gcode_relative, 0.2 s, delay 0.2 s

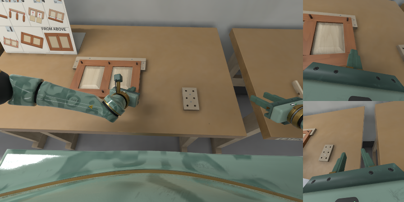R 367 -399 1007, 79 22 -58, 26 -97 -1, 46. L 448 94 914, 75 -22 -62, -28 -96 -1, 0. Base. Camera 96 1 1470, 47 1 -88, 2 -100 0

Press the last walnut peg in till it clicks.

T2 G91 G1 X-13.2 Y-11.6 Z25.9 A0.0 B0.0 C0.0 S0.5
